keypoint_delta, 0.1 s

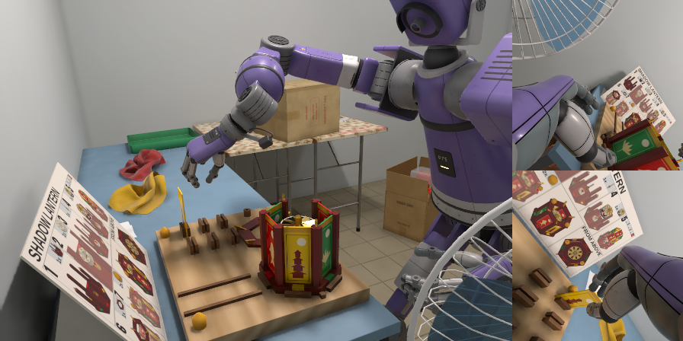R -142 297 826, -24 88 41, -92 -7 -39, 16, tips 15 31 124, 24 62 126, 7 62 126, -10 40 66. L 252 373 546, -83 7 55, 55 -11 83, 70, tips 15 -4 124, 21 -89 126, 4 -89 125, -12 -90 122. Base. Camera 486, -2 32 95, 100 5 0

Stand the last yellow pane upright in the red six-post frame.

R453508524506501502498501498t500500500i500500500r500500500 L500500500497500496502499504t500500500i500501500m500500500r500500500 B500500500
